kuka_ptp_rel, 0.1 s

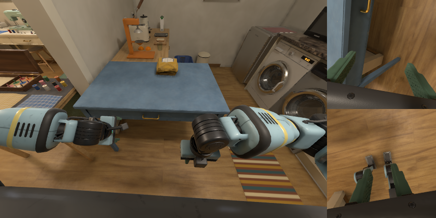R joints 97 33 -86 132 75 -96 98, 327 -100 885, 0 -1 -100, -1 -100 1, 34. L joints 120 55 -125 131 33 -63 6, 467 245 854, 57 0 -82, -82 0 -57, 90. Torso joints 426. Base. Head 3 48. Camera 182 4 1333, 67 3 -74, 5 -100 0

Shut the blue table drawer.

R: PTP_REL {A1 0.01, A2 0.13, A3 0.04, A4 -0.05, A5 0.04, A6 0.06, A7 -0.17}
L: PTP_REL {A1 0.36, A2 0.62, A3 -0.16, A4 0.30, A5 0.17, A6 0.09, A7 -0.45}
